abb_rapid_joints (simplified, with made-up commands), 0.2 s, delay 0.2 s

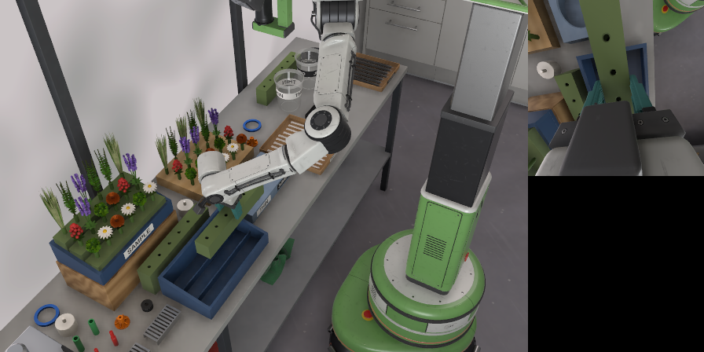R joints -119 73 112 79 -88 -74 127, 456 415 920, 0 -23 -97, -100 -1 0, 48. Torso joints 592. Base. Camera -285 1319 2192, 40 -59 -70, -85 -52 -5
MoveAbsJ [-119.1,72.8,112.3,79.2,-87.7,-73.6,127.1], v10, fine, tool0;
g_MoveTo 47.8;
Set_torso [591.8];
Set_base [0.0,0.0,0.0];

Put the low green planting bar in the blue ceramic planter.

MoveAbsJ [-118.8,72.5,111.4,74.0,-88.0,-73.8,131.9], v150, fine, tool0;
g_MoveTo 43.8;
Set_base [-0.1,0.0,0.0];
